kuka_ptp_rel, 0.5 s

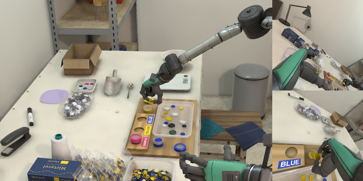R joints 73 63 -100 64 -125 39 -109, 547 -551 54, 0 2 -100, 73 -68 -2, 13, tips 17 27 106, 17 65 108, 6 44 68, -10 41 61, -21 40 55. L joints -13 15 7 129 67 -47 40, 436 117 274, 22 -96 -19, -97 -23 3, 96, tips 15 12 123, 21 -106 124, 4 -106 125, -13 -107 122, -28 -104 102. Torso joints 303. Camera 596 999 912, 1 -89 -46, -100 1 -4

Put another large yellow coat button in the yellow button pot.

R: PTP_REL {A1 -0.03, A2 -2.96, A3 0.40, A4 -5.28, A5 3.88, A6 -1.93, A7 -6.29}
R: GRIP(8.8)
R: SET_thumb({thumb_x 0.1, thumb_y 1.8, thumb_z -0.6})
R: SET_index({index_x 0.3, index_y -0.9, index_z -0.6})
R: SET_middle({middle_x 0.0, middle_y 0.0, middle_z -1.2})
R: SET_ring({ring_x -0.4, ring_y 1.2, ring_z -0.8})
L: PTP_REL {A1 0.06, A2 0.01, A3 -0.02, A4 -0.07, A5 -0.01, A6 0.00, A7 0.01}
